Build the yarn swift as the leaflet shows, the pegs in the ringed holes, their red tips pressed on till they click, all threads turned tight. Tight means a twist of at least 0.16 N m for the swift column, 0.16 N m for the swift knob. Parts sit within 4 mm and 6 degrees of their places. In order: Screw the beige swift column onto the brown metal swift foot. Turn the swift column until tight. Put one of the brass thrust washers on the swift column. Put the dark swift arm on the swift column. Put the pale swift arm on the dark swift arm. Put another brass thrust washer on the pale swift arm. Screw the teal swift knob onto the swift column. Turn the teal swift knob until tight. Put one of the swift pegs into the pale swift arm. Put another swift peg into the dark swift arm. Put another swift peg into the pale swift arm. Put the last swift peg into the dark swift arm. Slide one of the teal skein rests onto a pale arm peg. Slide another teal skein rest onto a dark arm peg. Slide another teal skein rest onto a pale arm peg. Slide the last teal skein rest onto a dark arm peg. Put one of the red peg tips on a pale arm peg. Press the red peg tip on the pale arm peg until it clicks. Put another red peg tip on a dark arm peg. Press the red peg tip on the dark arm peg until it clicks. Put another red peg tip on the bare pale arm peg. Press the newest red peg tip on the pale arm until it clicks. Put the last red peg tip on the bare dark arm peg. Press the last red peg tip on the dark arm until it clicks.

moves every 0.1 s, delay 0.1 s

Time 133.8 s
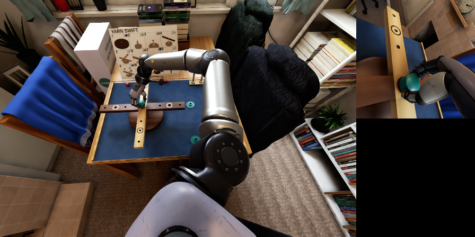C559 R455633351501600499432500427025t512520604i520559605m505556605r492536547e529566336 E448559

hold
R502498498501499501500t504513497i499494499m500494498
R502498498501498501500t502505499i500497499m500498499
R502497499501494501500t500499500i500501500m500501500
R502498499500487501500t500498500i500502500m500502500
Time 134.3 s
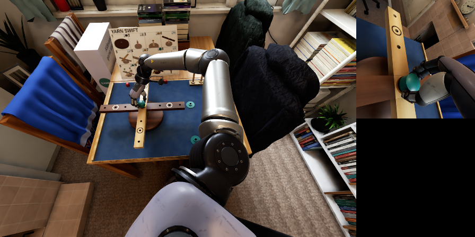C559 R455633351501600500434500425027t511519605i520559605m504557605r492536547e529566336 E448559

R501498499500469501500t500497500i500503500m500503500
R501499499500451501500t500496500i500504500m500503500
R500499499500439501500t501494500i500506500m501507499r500499503
R499499499500435500500t501496500i500504500m501506499r500499504
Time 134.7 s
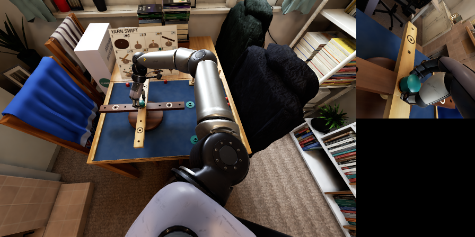C559 R455633351500600500481500402036t511515605i520564605m504562606r492535548e516567337 E448559

R499498499500434500500i500502500m501504500r500500505
R499498499501434500500r500499505
R500498499501435500500m500499500r500499504
R500498499501435500500
